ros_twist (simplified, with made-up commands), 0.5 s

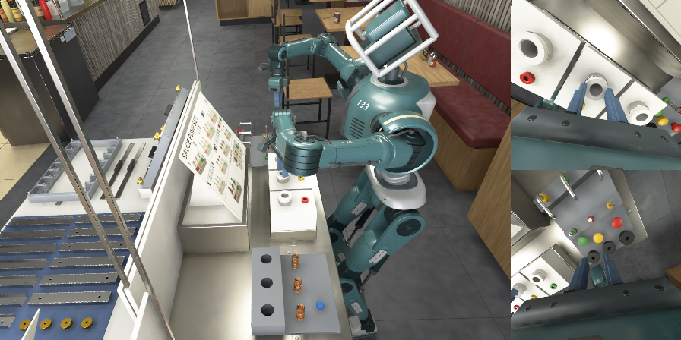R 363 -319 262, 0 0 -100, -34 -94 0, 27. L 367 41 173, 0 0 -100, 36 -93 0, 34. Base. Camera 418 992 913, 4 -79 -61, -100 0 -6

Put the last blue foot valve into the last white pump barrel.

right_twist: {linear: {x: 0.000, y: 0.000, z: 0.000}, angular: {x: 0.00, y: 0.00, z: 0.00}}
right_gripper: {position: 0.027}
left_twist: {linear: {x: -0.010, y: 0.067, z: 0.060}, angular: {x: 0.00, y: 0.00, z: 0.00}}
left_gripper: {position: 0.034}
cmd_vel: {linear: {x: 0.000, y: 0.000}, angular: {z: 0.000}}
